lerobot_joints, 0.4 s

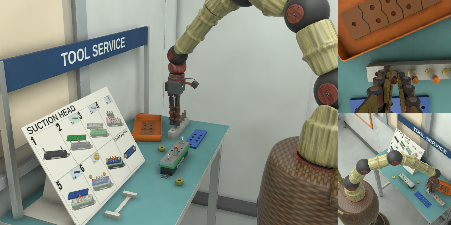R joints 26 35 29 70 0 46 -33, 637 -301 66, -1 0 -100, 12 -99 0, 9. Torso joints 251. Base. Camera 45 985 605, 41 -85 -34, -90 -44 3
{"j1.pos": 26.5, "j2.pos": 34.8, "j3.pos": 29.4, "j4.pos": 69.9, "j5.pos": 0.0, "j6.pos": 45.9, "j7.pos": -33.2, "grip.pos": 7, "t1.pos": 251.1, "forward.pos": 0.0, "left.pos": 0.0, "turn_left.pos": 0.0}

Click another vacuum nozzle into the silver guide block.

{"j1.pos": 25.6, "j2.pos": 30.6, "j3.pos": 29.1, "j4.pos": 72.5, "j5.pos": 0.1, "j6.pos": 47.9, "j7.pos": -32.4, "grip.pos": 0, "t1.pos": 251.1, "forward.pos": 0.0, "left.pos": -0.1, "turn_left.pos": 0.0}
